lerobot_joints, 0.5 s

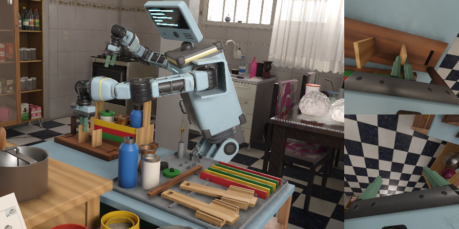R joints 115 60 -59 105 -94 114 -119, 490 -369 1136, 23 -8 -97, 33 94 0, 110. L joints 104 17 -85 58 80 -86 -96, 629 139 870, 1 1 -100, 68 -73 0, 7. Torso joints 428. Base. Camera 594 1948 1397, -21 -95 -23, -98 20 7
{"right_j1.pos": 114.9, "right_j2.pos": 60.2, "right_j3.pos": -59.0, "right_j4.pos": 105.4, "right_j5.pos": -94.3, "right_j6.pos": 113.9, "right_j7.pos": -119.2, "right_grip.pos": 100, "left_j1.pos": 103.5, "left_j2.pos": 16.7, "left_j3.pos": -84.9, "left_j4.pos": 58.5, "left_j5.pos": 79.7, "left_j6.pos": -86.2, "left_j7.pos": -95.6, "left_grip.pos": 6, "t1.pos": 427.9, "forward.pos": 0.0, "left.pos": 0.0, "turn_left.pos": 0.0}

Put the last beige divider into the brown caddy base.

{"right_j1.pos": 115.0, "right_j2.pos": 60.1, "right_j3.pos": -59.1, "right_j4.pos": 105.2, "right_j5.pos": -94.4, "right_j6.pos": 113.9, "right_j7.pos": -119.3, "right_grip.pos": 100, "left_j1.pos": 102.1, "left_j2.pos": 16.4, "left_j3.pos": -85.2, "left_j4.pos": 57.7, "left_j5.pos": 78.9, "left_j6.pos": -84.8, "left_j7.pos": -96.0, "left_grip.pos": 0, "t1.pos": 427.7, "forward.pos": 0.0, "left.pos": -0.1, "turn_left.pos": 0.0}
